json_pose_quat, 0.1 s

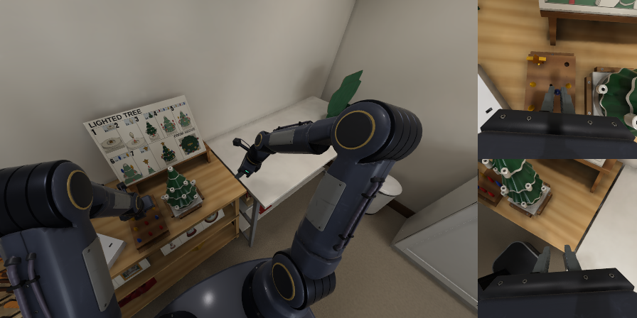R 468 -223 182, 31 34 -89, 73 -68 0, 28. L 532 201 74, 45 8 -89, 17 -99 0, 12. Base. Camera 47 -34 740, 64 -29 -71, -41 -91 0
{"right": {"position": [0.468, -0.223, 0.182], "rotation": [0.095, -0.891, -0.389, -0.213], "gripper": 0.028}, "left": {"position": [0.532, 0.201, 0.074], "rotation": [0.019, -0.969, -0.084, -0.233], "gripper": 0.012}, "base": [0.000, 0.000, 0.000]}

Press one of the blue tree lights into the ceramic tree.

{"left": {"position": [0.510, 0.165, 0.097], "rotation": [0.009, -0.971, -0.041, -0.233], "gripper": 0.000}}
